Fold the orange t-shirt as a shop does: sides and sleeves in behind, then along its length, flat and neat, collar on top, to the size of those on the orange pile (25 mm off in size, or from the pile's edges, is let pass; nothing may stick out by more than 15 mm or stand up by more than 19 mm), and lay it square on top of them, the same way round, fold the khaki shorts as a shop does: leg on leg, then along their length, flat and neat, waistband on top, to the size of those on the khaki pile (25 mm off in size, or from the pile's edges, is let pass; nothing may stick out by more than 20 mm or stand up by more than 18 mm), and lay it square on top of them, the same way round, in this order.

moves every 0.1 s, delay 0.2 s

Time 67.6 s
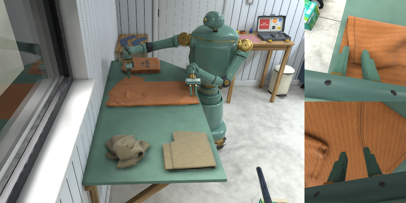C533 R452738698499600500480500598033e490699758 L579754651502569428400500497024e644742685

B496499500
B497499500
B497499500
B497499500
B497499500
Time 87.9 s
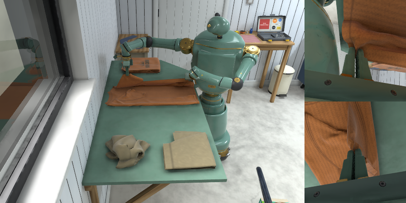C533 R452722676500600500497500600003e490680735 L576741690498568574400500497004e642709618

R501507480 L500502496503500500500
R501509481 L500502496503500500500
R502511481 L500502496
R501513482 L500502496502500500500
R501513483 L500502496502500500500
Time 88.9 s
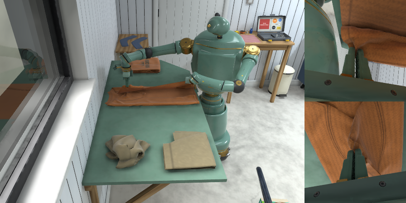C533 R453735654500600500497500600003e490694714 L575744685498559581400500497004e645714618

R501520488 L500504498502500500500
R502522488499500501500 L500504497502500500500
R502522489 L500504498
R501520491 L500503499501500500500
R501516493 L500502499501500500500
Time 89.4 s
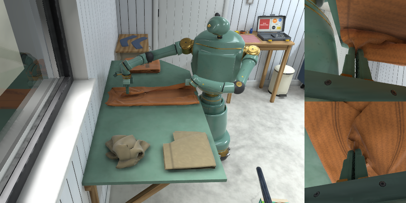C533 R454746646500600500497500600003e492700707 L575747683498556583400500497004e646717619

R500508497 L500501499501500501500
hold
L501500501500500500500
hold
hold
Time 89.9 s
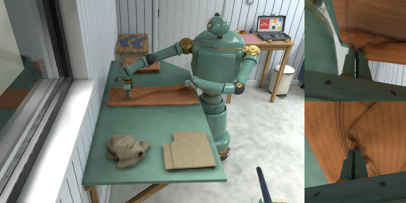C533 R454753643500600500497500600003e493703704 L575748683497554584400500497004e647718620

hold
R501499499 L501500496
R500499498500500500514 L501501493500501499514
R500500497500500500506 L500501494500501499507
R500500497 L500500497499500500506
R501499496500500500504 L501499499498500500500
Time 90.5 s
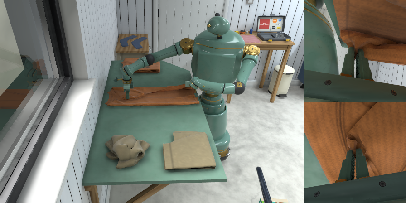C533 R454753643500600500497500600017e493703704 L575748681498554584400500497017e647717619

R501498496500500500515 L502499499498500500517
R501498497 L502499499
R500498498 L501498500498500500513
R500495499500497500500 L501496502497500500500
R501491501500495500500 L501494504497500500500
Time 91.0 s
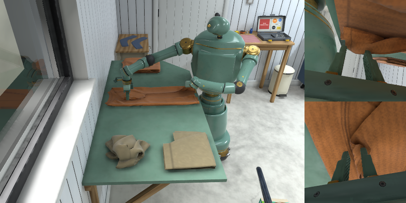C533 R454753641500600500497500600022e494703701 L576748680498556583400501498035e647716619

R502488502499494500500 L501492506496500500500
R502486504499494500500 L501491509496500500497
R501487505500494500500 L501492510496500500500
R502491505500494499496 L501494510496500500500
R502495509499493499500 L501498510497500500500
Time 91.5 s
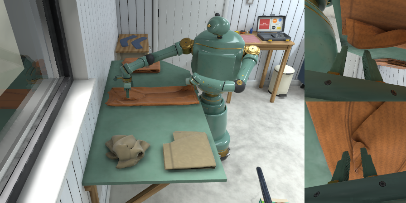C533 R454748641500600499489501599022e493701703 L576745682498562579400501497030e646713617

R502498515498491500496 L501500511498500500496
R502500520498491500500 L500501511498500500500
R503502523499491499496 L500502510498500500500
R502502521499491499500 L500503508498500500500
R502502517499491499500 L500504506497500500500
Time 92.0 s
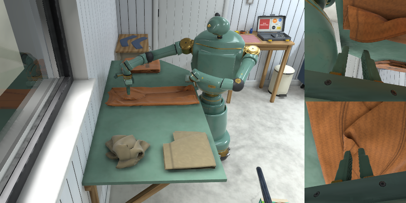C533 R455746648500600497474503597014e491700711 L576744688498566575400501497026e643710618

R501503512499494499500 L501505503
R500505508500497500500 L501506500498500500500
R500508505 L500508499e501506503
R500509504500499500496 L500509499499500500500
R501509503 L500508500498500500500
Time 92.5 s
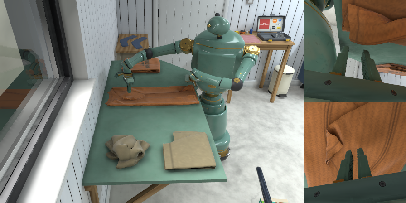C533 R456748656502600495462505592010e490697721 L576746690499569572400501497026e642710619

R501507502500498500500 L500506500
R500503501 L500503500
hold
L501500500
hold
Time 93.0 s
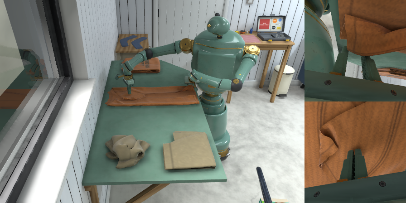C533 R455752657502600496460505591002e491698722 L576750690499570571400501498026e642712620

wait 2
R500500499500503500500 L500501498
R499501497500505500500 L500503496
R499501496500506500500 L500505494
R499500496499506500500 L500505493499499501500
R499500497499507500500 L501504491
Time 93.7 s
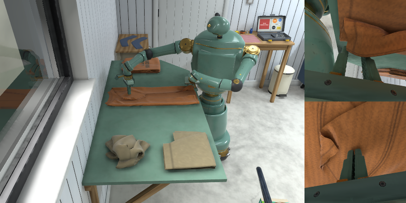C533 R455752656502600496463505593002e491699721 L576751689499570571400501498026e642713620

R499500497500506500500 L501503490
R499501497500504500500 L500502488
R499501498500504500500 L500501486499500500500
R499500498500503500500 L501501483
R499500498500503500500 L501501480499500500500
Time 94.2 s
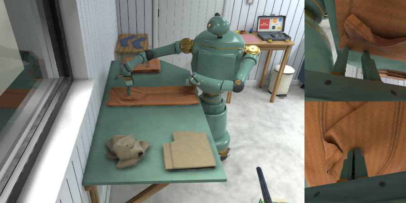C533 R454753654502600495474505596002e491700719 L576753684498571570400500497026e645713618

R500500498500503500500 L501500479499500500500
R500500498500502500500 L501500479
R500500499500502500500 L501501479499500500497
R499500499500503500500 L502501480499500500508
R499499499500503500500 L501500484499500500500
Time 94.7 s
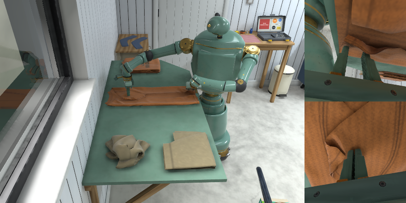C533 R454753653501600495479505598002e491700717 L576754674498572569400500497026e648711616

R500499500500502500500 L501499488
L501499493499500500500
R501500501500501500500
hold
R500499500 L500500501
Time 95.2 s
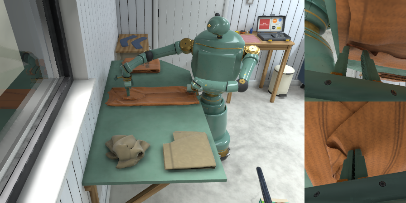C533 R454754653501600495483505598002e491701717 L577754665498573568400500497024e649709614

R500499500
hold
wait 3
R500501500
R500502500
R501503500
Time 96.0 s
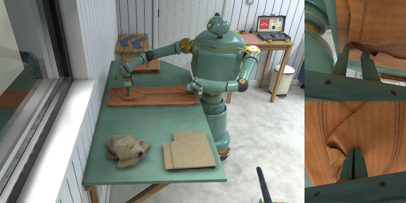C533 R454754653501600495484505599002e491701717 L577754665498573568400500497024e649709614

R501503501
R500504500
R500504500
R501504500
R501503501
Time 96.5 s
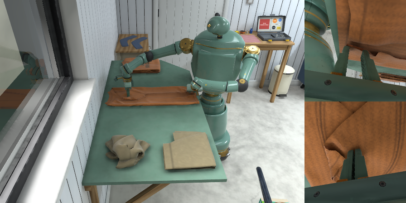C533 R454756653501600495484505599002e492701716 L577754665498573568400500497024e649709614

R500499500
hold
hold
hold
hold
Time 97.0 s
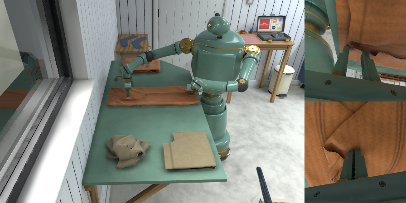C533 R454756653501600495484505599002e492702716 L577754665498573568400500497024e649709614

hold
R501500499500500500510
R501500497500500500519
R501500496
R501499496500500500509
R501499495
R501500494499500500509
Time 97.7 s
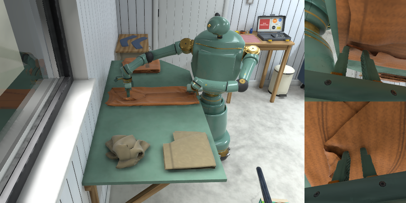C533 R454756652501600495484505599021e492702715 L577754665498573568400500497024e649709614

R502500494
R501499494500500501509
R501499493
R501500494500500500510
R502500494
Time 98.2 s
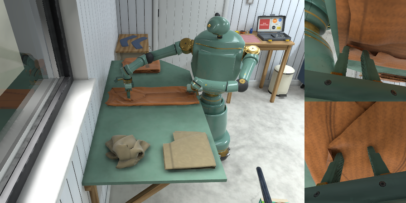C533 R454756648501600495484505599048e492703712 L577754665498573568400500497024e649709614

R501499494500500500509
R501499494
R501499494499500500509
R501499495
R501500496500500500509
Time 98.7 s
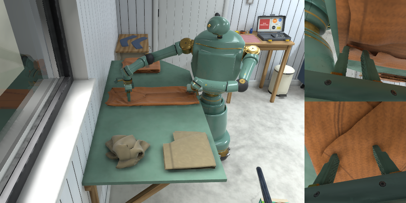C533 R455756645501600495484505599067e493704709 L577754665498573568400500497024e649709614

R501500497
R501500497
hold
hold
hold
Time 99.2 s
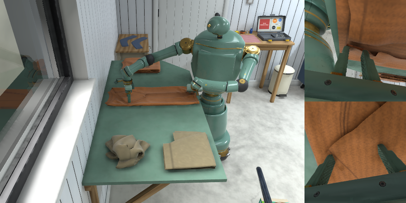C533 R455756643501600495484505599085e493704706 L577754665498573568400500497024e649709614

R501490501501498501496 L501490497497502501503
R502480501502496501492 L501481493493503502506
R503476502503495501500 L501478491492504503500
R504477501503494501500 L501479490492504503500
R505481501502490501500 L501483490493507503500
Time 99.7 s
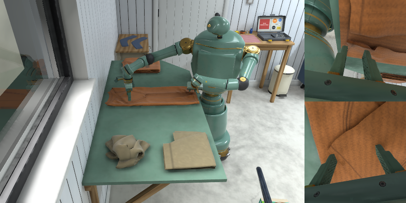C533 R456750643501600497480503598077e493703706 L577749663498578563400498500030e649705613

R507486501501486500500 L503488490494510503500
R511488500500484500500 L504491490494511504500
R515489499500483500497 L505491489494511505503
R518489499500483500500 L507491489494511504500
R520489499500484499500 L508492490494511504500
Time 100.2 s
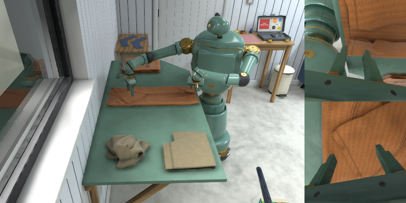C533 R459743643500600499460500592077e492699707 L578742657501584554401492514030e648696610

R522490499500484499500 L508492490494511504500
R524491498501483500496 L509493489494511504500
R527491498501484500500 L511493488493511504500
R528491498500484499500 L511494489493511504503
R529492498500483499500 L511494490494511504500
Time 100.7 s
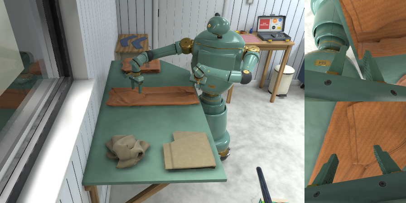C533 R472737642499600500431500573070e491698710 L583737651504591542408487538033e650691608

R530493497500483499496 L512495489494511504500e510499496
R532493497500484500500 L512495489494511504500
R533494497500484500500 L512496489494511504500
R532495498500484499500e501504495 L512496489494511504500
R532496498500483499496 L512497490494511504503
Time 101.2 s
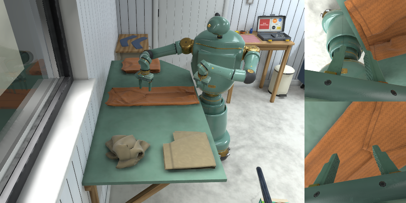C533 R488733640499600499412500548066e491697710 L589735644504595530420486558036e655689606

R532496498500483500500 L511497490494511504500
R531496498500484500500 L511498490494511504500
R530498499501484499500 L511499491494511504500
R530499499501483499496 L511499491494511504500
R529499498500483500500 L511499491495511503500
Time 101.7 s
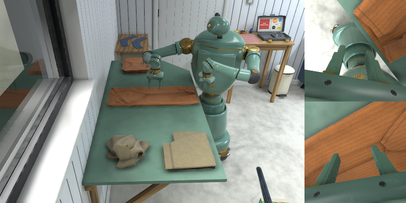C533 R505731639500600499402500518062e491698707 L595733639502598518435487575039e661688604

R530499499500483500500 L511500492497512501500
R532500499500483500500 L512500492498512500500
R534500499500483500497 L512500492498512501500e511506499
R536500499500483499500e503496484 L513500492498512501500e512507499
R537500499500483499500 L514499492498513500503e512505499
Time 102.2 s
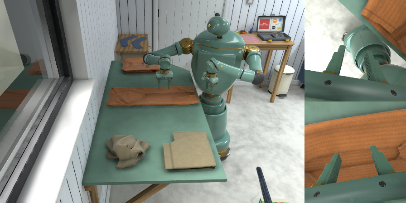C533 R522731638500600500401500485055e493699701 L601733634501599512454490588039e667689603

R537501499500483500500 L514499492498513500500e512503499
R538501499500483500497 L513500492498512501500
R538501499500483499500e508498476 L514500492499512501500
R537500499500483499500 L514500493498513500500
R537500500500483500500 L513500493498512500500
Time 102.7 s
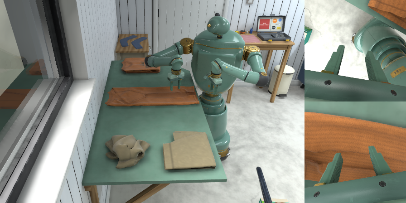C533 R540732638500600500410500457052e496699690 L608733630501600508474492596042e674692602

R536501500500483500497 L513499493498512501500
R535501500500483500500e515499475 L513499493498513501500
R533501499500483499500e515498477 L512500494498513500500
R531501499500483499500e516501478 L511500495498512500500
R528501500500483500497e517504479 L510500495498512501503
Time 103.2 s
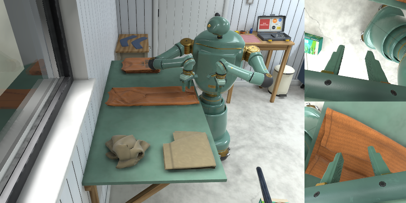C533 R562732637500600500431500428049e503698675 L616733625501600504500496600042e682694602

R525500500500483500500 L509499495498512501500
R523500500500484500500 L508500496498512500500
R519501500500483500500 L506500497498512500500
R515501500500484499500e509500491 L505499498498512501500
R508500501500491499500 L503499499499507501500
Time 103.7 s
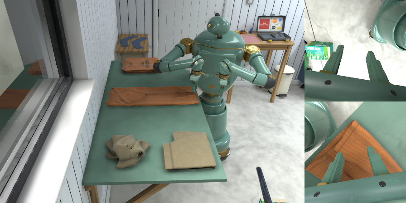C533 R576733637500600500457500410046e513699664 L621733623501600501523499597045e687696603

R503500501499497500500 L501500500500502500500
hold
R500500500
hold
hold
B500501498
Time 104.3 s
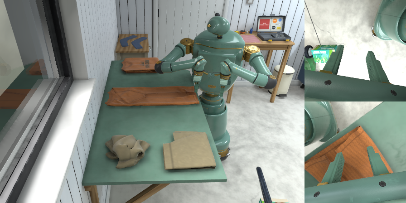C533 R579733637500600500468500405046e515699662 L622733622500600500532500595045e689697603

B500503492
B500507484
B500511476
B501515468
B501519461
B501522453
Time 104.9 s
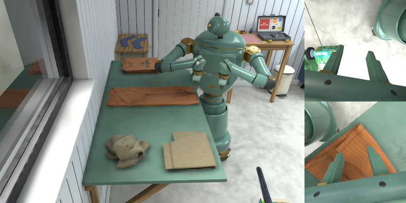C533 R578733638500600500464500407046e515699666 L620733622500600500536500593045e686697600

B501525446
B502528440
B502530434
B502533429
B502535426
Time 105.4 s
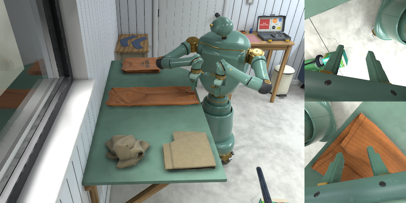C533 R575733644500600500447500415046e519699684 L613733620500600500553500585045e674697586

B503536422
B503537420
B503538419
B503538418
B503538418
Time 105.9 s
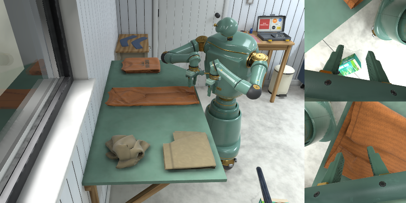C533 R573733655500600500425500434046e529699709 L602733621500600500575500566045e651697571

B503537419
B503536421
B503535424
B503534428
B502532432
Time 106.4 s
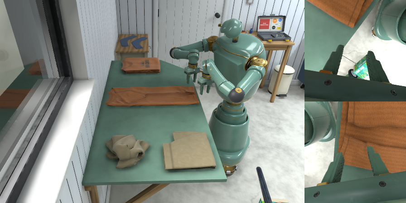C533 R573733667500600500408500460046e549699731 L591733626500600500591500540045e622697563

B502529437
B502526443
B501523450
B501520457
B501517464
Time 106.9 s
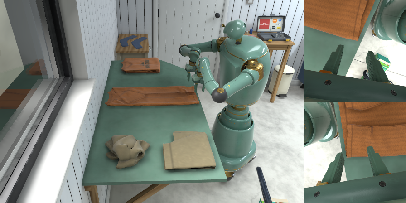C533 R576733676500600500401500484046e569699744 L583733631500600500599500516045e598697563

B500513472
B500509481
B500505489
hold
hold
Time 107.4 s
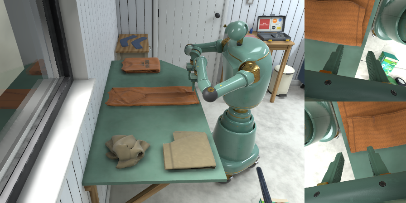C533 R579733680500600500400500496046e580699749 L580733635500600500600500504045e586697565

hold
R501508500500500501500 L501508501500500501500
R501517500500500503500 L501517502500500503500
R501523501500500503500 L502524503500499503500
R502526501500499503500 L502528503500499503500
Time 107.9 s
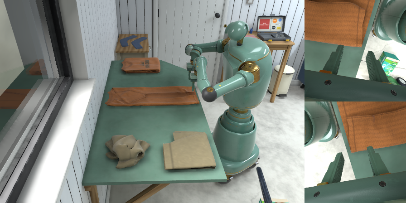C533 R579735680500600500400500497046e581701749 L580735635499600500600501503045e586698566

R502527501500499503500e513530501 L502529503500500503500e510530503
R502526501500500503500 L502527503500500503500e512530503
R501522500500500503500 L502522503500500503500
R501517500500500503500 L502517502500500503500
R501509500 L501509501
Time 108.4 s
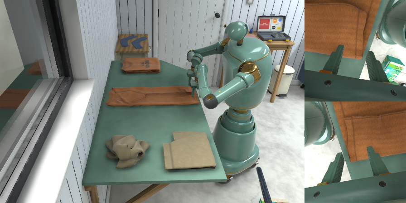C533 R579748680495600500400495496046e587714750 L581748637495600500600505504045e590712567

R501502500500500501500
L501500500500500501500
L501500500
hold
L500499500
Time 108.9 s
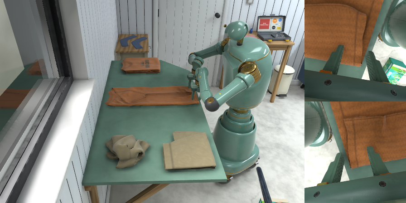C533 R580754681491600500400491496046e589719750 L582754637491600499600509504045e593717568

hold
L500499500
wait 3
R500502500 L501502500
R500505500 L502506500
R501505500 L502509500
R501505500 L501510500
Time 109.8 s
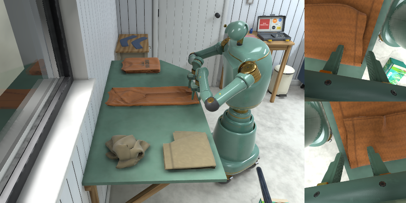C533 R580754681491600500400491496046e589719750 L581755637491600499600509504045e593717568

L501508500
L500505501500500500497
L500503500500499500509
R500501500 L499503500
R500502500
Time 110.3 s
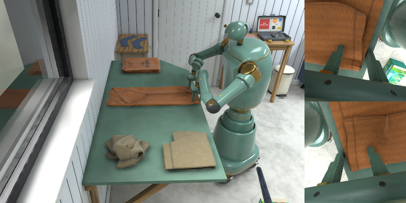C533 R580756681491600500400491496046e591721750 L582759637491600499600509504043e595720568

hold
R500501500
R500501500
R499501500499500501495 L500503500501500501495
R498501500 L499502500
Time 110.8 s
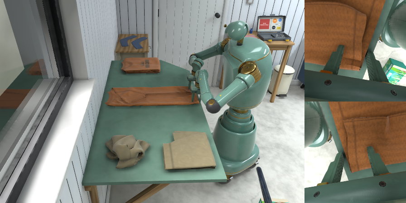C533 R580757681491600500400491496046e591722750 L582759637492600499600508504044e595720568

R498501500500500501491 L497502500500500502495
R497500500 L496502500
R498500500500500501490 L497503500500500502496
R497500500500500502493 L496502500
R497501500500500502490 L496502500500500502494
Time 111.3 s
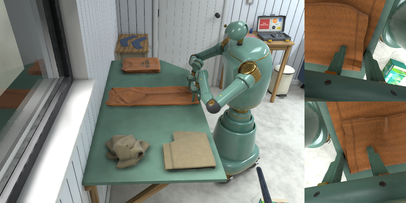C533 R579757681490600500401490496038e592723750 L582759637491600500599509504036e595720568

R498501500 L495502500500500503500
R498501500500500502497 L497502501500499503497
R497501500 L496503500500499503500
R497501500500500502495 L497502501500500503494
R497502500500500503500 L496502500500500503500
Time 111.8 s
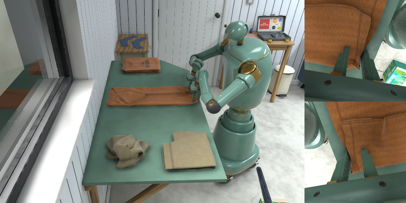C533 R578758681487599500401487496024e592723750 L580759637487599499599513504024e595721568

R497502500500500503496 L497502501500500504497
R497501500500500504500 L497502500500500504500
R497501500500500504495 L497502501501500504495
R497502500500500504500 L496503500500500504500
R497501500500500503497 L496502500500500504496
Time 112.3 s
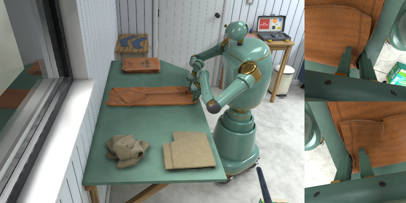C533 R576758680481598500402481496016e593724750 L579759637482598499598518504016e596721568

R496501500 L495502500
R497502500500500500497 L497502500500500500497
L498502500500500500500
hold
hold
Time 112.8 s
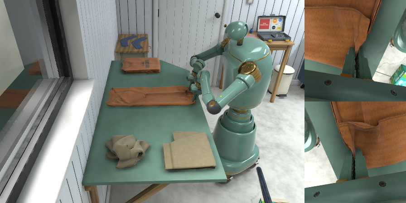C533 R575758680478597499403478496004e593725750 L577759637477597499597523504004e596722568

L499503500
R499502500500500500490 L499503500500500500490
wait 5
L500504499
hold
hold
R500501500 L500503500
R500496500 L499497500
R499489501 L499490499
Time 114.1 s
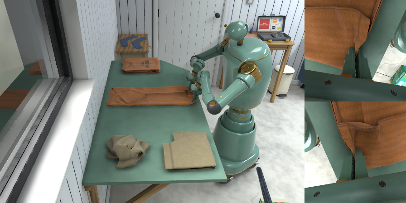C533 R575758680477597499403477496003e593725750 L577759637477597500597523504004e597722568

R499483501 L500484499499500499500
R501480500 L501480500
R501479500 L501479500500500499500
R500479500 L500478500
R500477500 L500477500e490480501
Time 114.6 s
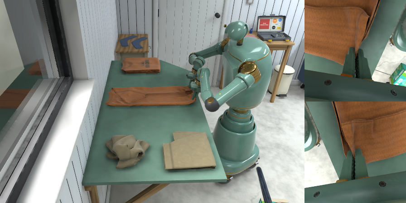C533 R575751680477597499403477496003e589718750 L577752637477597499597523504004e592716568

R501476501 L501475500e490479501
R501476501 L501475500
R500476500e492479499 L501476500
R500478500 L501478500
R500480500 L501480500
